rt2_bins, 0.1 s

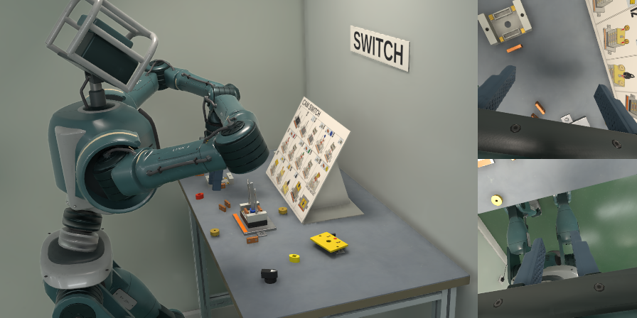R 277 -120 1023, -17 0 -99, 0 -100 0, 33. L 436 273 944, 17 22 -96, 80 -60 0, 102. Base. Camera 29 -1456 1586, 21 91 -35, 97 -25 -7

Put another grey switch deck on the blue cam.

0 128 128 128 128 128 128 178 121 146 118 130 127 150 18 128 128 128
